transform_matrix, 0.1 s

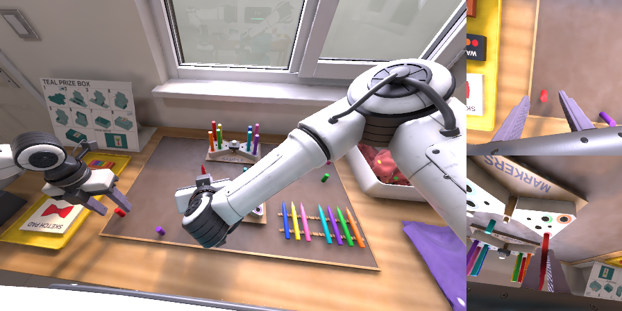R 429 126 105, 73 26 -63, -33 94 0, 12. L 324 396 57, 0 0 -100, 25 -97 0, 62. Base. Camera 149 8 527, 68 6 -73, 9 -100 0
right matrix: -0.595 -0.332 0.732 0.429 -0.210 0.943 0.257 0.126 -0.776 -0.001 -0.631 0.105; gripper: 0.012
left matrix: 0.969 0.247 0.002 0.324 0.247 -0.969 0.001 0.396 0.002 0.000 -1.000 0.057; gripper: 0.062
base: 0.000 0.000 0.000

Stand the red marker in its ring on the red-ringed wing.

right matrix: -0.596 -0.333 0.730 0.429 -0.211 0.943 0.257 0.126 -0.775 -0.001 -0.633 0.091; gripper: 0.000
left matrix: 0.969 0.248 0.001 0.323 0.248 -0.969 0.001 0.396 0.001 -0.001 -1.000 0.043; gripper: 0.028
